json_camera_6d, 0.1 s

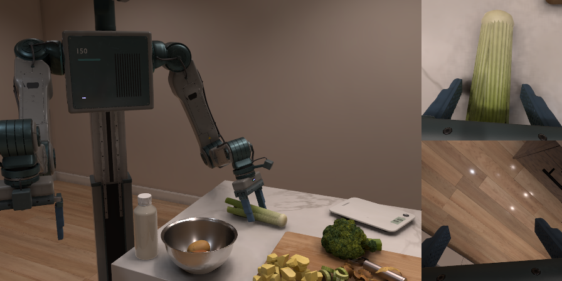R -371 197 834, 0 97 24, 94 -8 32, 110. L 146 229 1293, 29 95 5, -55 21 -81, 75. Camera 552, 0 -97 -23
{"right": {"position": [-0.371, 0.197, 0.834], "rotation": [-0.330, -0.224, 0.917, 0.944, -0.077, 0.321], "gripper": 0.110}, "left": {"position": [0.146, 0.229, 1.293], "rotation": [0.784, -0.213, -0.583, -0.547, 0.207, -0.811], "gripper": 0.075}}

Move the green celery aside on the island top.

{"right": {"position": [-0.371, 0.197, 0.834], "rotation": [-0.330, -0.222, 0.917, 0.944, -0.077, 0.321], "gripper": 0.110}, "left": {"position": [0.147, 0.234, 1.293], "rotation": [0.784, -0.215, -0.582, -0.546, 0.206, -0.812], "gripper": 0.075}}
